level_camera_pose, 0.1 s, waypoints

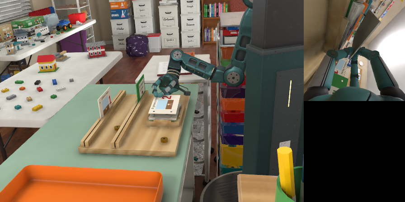R -10 487 1200, -42 11 -90, -5 -99 -10, 0, tips 0 -11 153, 6 3 151, -6 4 152. Base. Camera 1340, -3 39 92, 100 8 0
R497622550458511410495401490000t500500500i500500500m500500500 B500500500

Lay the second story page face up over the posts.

R497622550458516411494401485000t500514493i485492490m517492489
